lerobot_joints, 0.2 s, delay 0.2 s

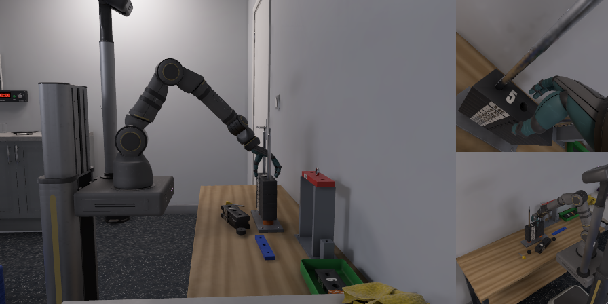R joints -9 22 8 111 -55 19 68, 535 109 188, 1 -1 -100, 100 -8 1, 62, tips 13 2 104, 20 76 105, 6 77 106. Torso joints 528. Base. Camera 351 -1188 438, 3 99 -13, 100 -3 0
{"j1.pos": -8.7, "j2.pos": 22.1, "j3.pos": 8.3, "j4.pos": 110.6, "j5.pos": -54.6, "j6.pos": 19.1, "j7.pos": 67.9, "grip.pos": 77, "thumb_x.pos": 12.8, "thumb_y.pos": 1.9, "thumb_z.pos": 104.4, "index_x.pos": 20.3, "index_y.pos": 76.5, "index_z.pos": 105.3, "middle_x.pos": 5.7, "middle_y.pos": 77.2, "middle_z.pos": 105.7, "t1.pos": 528.2, "forward.pos": 0.0, "left.pos": 0.0, "turn_left.pos": 0.0}

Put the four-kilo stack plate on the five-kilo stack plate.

{"j1.pos": -0.2, "j2.pos": 10.8, "j3.pos": 17.0, "j4.pos": 120.4, "j5.pos": -43.1, "j6.pos": 17.5, "j7.pos": 52.4, "grip.pos": 77, "thumb_x.pos": 12.9, "thumb_y.pos": 1.4, "thumb_z.pos": 104.5, "index_x.pos": 20.3, "index_y.pos": 76.3, "index_z.pos": 105.4, "middle_x.pos": 5.8, "middle_y.pos": 77.0, "middle_z.pos": 105.7, "t1.pos": 528.2, "forward.pos": 0.0, "left.pos": 0.1, "turn_left.pos": 0.0}
